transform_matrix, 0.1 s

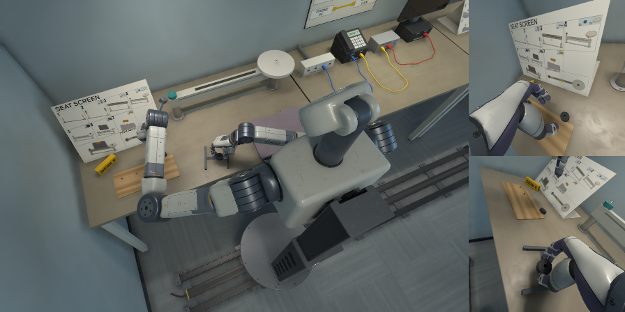R 430 180 838, -14 15 -98, 75 66 0, 28, tips 16 26 124, 24 69 125, 7 69 125, -10 43 56, -22 42 51. L 569 430 966, 5 -19 -98, -60 -79 12, 50, tips 15 -14 124, 24 -80 125, 6 -79 125, -10 -40 66, -22 -39 60. Base. Camera -175 377 1962, 45 -20 -87, -40 -92 1
right matrix: -0.650 0.747 -0.137 0.430 0.731 0.665 0.154 0.180 0.207 0.000 -0.978 0.838; gripper: 0.028; thumb: 0.016 0.026 0.124; index: 0.024 0.069 0.125; middle: 0.007 0.069 0.125; ring: -0.010 0.043 0.056; little: -0.022 0.042 0.051
left matrix: 0.800 -0.599 0.047 0.569 -0.582 -0.791 -0.188 0.430 0.149 0.123 -0.981 0.966; gripper: 0.050; thumb: 0.015 -0.014 0.124; index: 0.024 -0.080 0.125; middle: 0.006 -0.079 0.125; ring: -0.010 -0.040 0.066; little: -0.022 -0.039 0.060
base: 0.000 0.000 0.000

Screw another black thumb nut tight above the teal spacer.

right gripper: 0.013; thumb: 0.019 0.046 0.118; index: 0.022 0.057 0.122; middle: 0.006 0.061 0.122; little: -0.021 0.042 0.051
left matrix: 0.863 -0.503 0.052 0.570 -0.488 -0.855 -0.177 0.434 0.134 0.127 -0.983 0.910; little: -0.021 -0.039 0.060
